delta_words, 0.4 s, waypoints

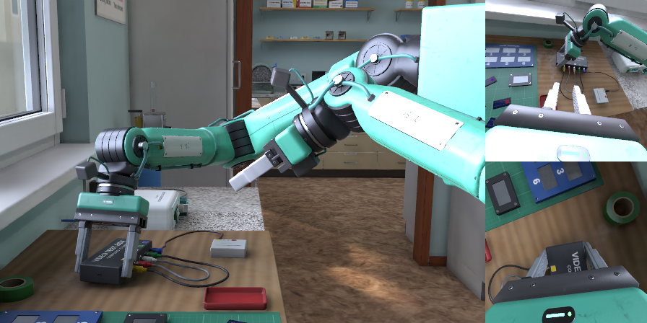R -226 333 888, -9 91 -41, -98 -1 18, 70. L 1 174 849, -76 60 25, 28 -4 96, 28. Camera 361, 0 17 99, 100 -1 0

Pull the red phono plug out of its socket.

R right 34 near 3 cw 5 close 10 L left 33 down 75 away 43 tipnear 1 cw 2 tipleft 2 close 10
